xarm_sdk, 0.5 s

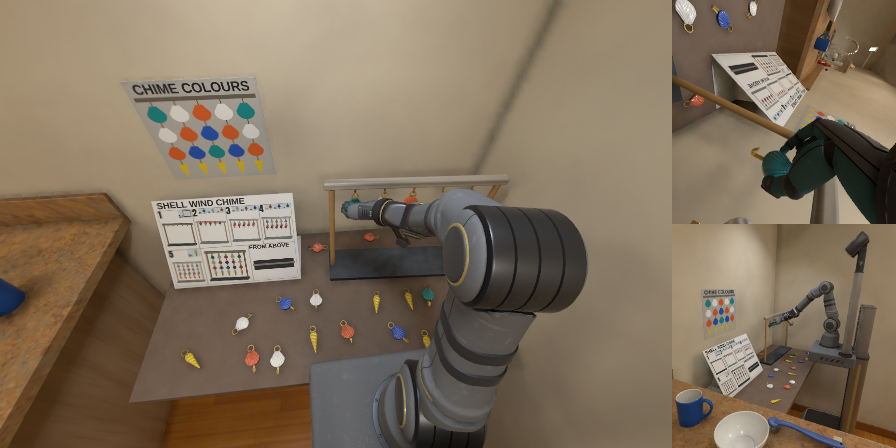R 524 37 311, 87 -5 -48, 5 100 -1, 22, tips 13 16 104, 13 64 105, 5 36 58. Base. Head -7 49. Camera 17 150 819, 66 -8 -75, -12 -99 0
arm.set_servo_cartesian([524.0, 37.1, 311.1, -178.4, 61.1, 178.6])
arm.set_gripper_position(232)
arm.move_thumb(13.3, 15.6, 104.2)
arm.move_index(12.6, 64.1, 105.5)
arm.move_middle(5.3, 36.3, 58.0)
base.move(0.0, 0.0, 0.0)
head.move(-6.7, 48.6)

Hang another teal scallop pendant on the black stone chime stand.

arm.set_servo_cartesian([524.1, 37.0, 311.1, -178.4, 61.1, 178.6])
arm.set_gripper_position(305)
arm.move_thumb(13.2, 9.7, 104.3)
arm.move_index(12.4, 69.1, 105.6)
arm.move_middle(5.3, 36.3, 57.8)
